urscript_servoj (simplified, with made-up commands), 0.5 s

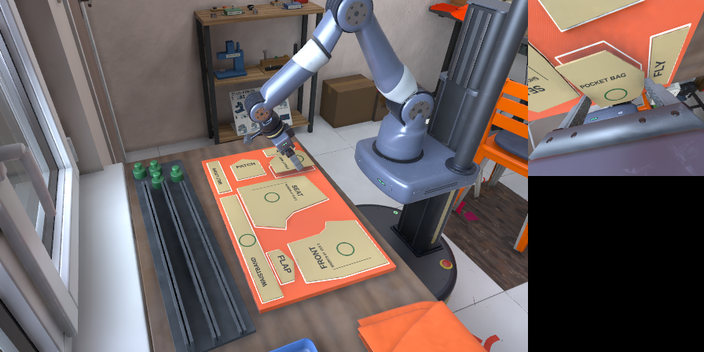R joints 9 45 87 -4 78 -6, 411 -74 778, -49 1 -87, -2 -100 0, 99. Torso joints 383. Base. Camera 846 807 1450, -29 -74 -61, -93 36 0
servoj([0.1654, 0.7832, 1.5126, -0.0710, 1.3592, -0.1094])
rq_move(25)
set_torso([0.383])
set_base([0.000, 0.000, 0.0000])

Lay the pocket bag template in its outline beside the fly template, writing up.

servoj([0.1644, 0.8030, 1.5164, -0.0670, 1.3372, -0.1003])
rq_move(0)
set_base([0.000, 0.000, -0.0001])
